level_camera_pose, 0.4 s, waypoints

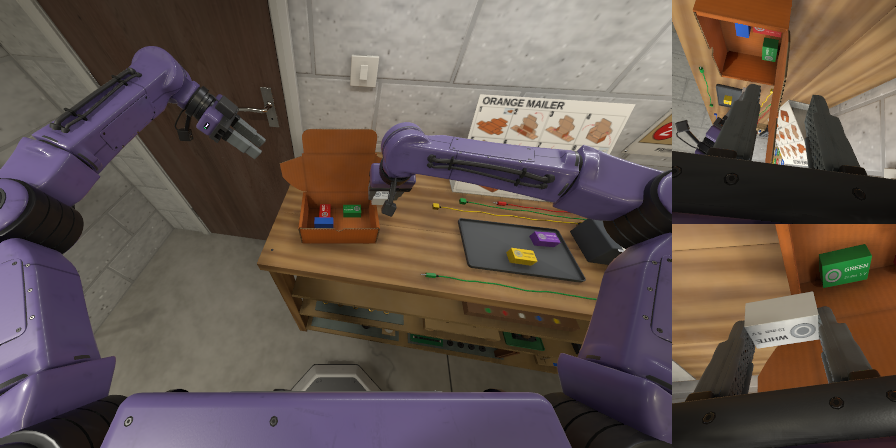R 128 427 435, 1 92 40, -100 0 3, 55. L -200 325 500, 67 74 0, 0 0 100, 40. Base. Head 0 52. Camera 558, 0 79 61, 100 0 0
R532607359501592540400500503055 L450581375567574500500500600040 B500500500 E500500

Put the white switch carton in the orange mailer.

R513617358500591540400500500045 E501499
